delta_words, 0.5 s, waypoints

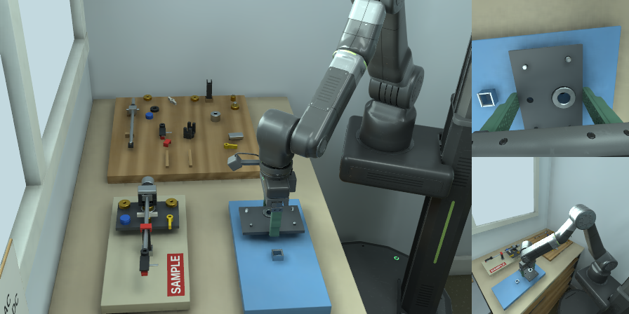R 110 828 1016, 0 100 1, -9 -1 100, 87. Base. Camera 888, 2 55 83, 100 -4 0

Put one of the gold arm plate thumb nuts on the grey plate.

R up 10 tipaway 0 open 11 B500500500
